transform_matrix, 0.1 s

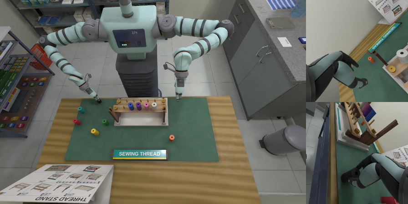R 333 -280 58, 0 0 -100, 70 71 0, 12, tips 13 21 104, 13 56 105, 5 36 58. L 446 270 268, 0 0 -100, -100 0 0, 25, tips 13 -13 104, 12 -66 105, 5 -36 62. Base. Camera 830 178 913, -48 -5 -88, -1 100 -5
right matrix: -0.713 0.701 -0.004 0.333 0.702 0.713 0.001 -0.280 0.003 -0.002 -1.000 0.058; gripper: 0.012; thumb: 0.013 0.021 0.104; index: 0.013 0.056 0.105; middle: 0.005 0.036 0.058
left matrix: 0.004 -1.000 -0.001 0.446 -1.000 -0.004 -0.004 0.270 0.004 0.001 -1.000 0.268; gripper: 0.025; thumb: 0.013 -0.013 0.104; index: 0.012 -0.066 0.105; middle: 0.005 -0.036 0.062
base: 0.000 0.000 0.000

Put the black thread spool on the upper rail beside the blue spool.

right matrix: -0.710 0.705 -0.001 0.333 0.705 0.710 -0.002 -0.278 -0.001 -0.003 -1.000 0.059; gripper: 0.000; thumb: 0.015 0.040 0.098; index: 0.016 0.038 0.099; middle: 0.005 0.036 0.056
left index: 0.013 -0.065 0.105
